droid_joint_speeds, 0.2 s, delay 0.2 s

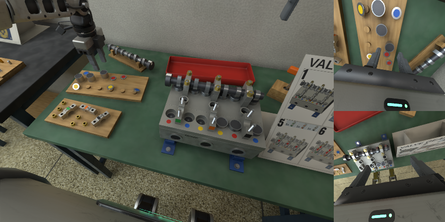R joints 128 33 -108 82 -60 98 -134, 468 -178 350, 0 0 -100, 0 -100 0, 110. L joints 96 46 -117 55 -73 75 -85, 549 415 86, 0 0 -100, 100 0 0, 46. Torso joints 378. Base. Head 14 53. Camera 112 18 462, 58 15 -80, 25 -97 0

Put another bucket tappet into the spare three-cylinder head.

[0.00, 0.00, 0.00, 0.00, 0.00, 0.00, 0.00, 0.00, -0.06, -0.01, 0.00, -0.03, 0.00, -0.05, -0.01, 0.58, -0.001, 0.000, 0.000, 0.00, 0.00, 0.00]
